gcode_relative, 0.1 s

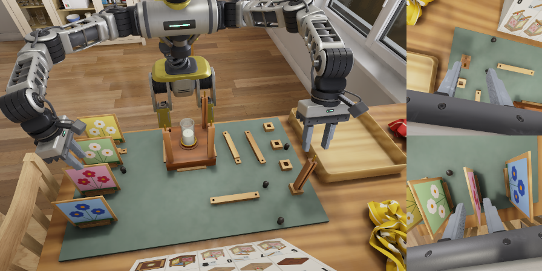R 568 -329 196, 0 17 -99, 100 -1 0, 30. L 657 300 253, 33 -1 -94, -1 -100 0, 42. Base. Camera 993 -46 732, -65 10 -75, 15 99 0

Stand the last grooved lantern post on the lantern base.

T2 G91 G1 X2.0 Y4.7 Z-2.9
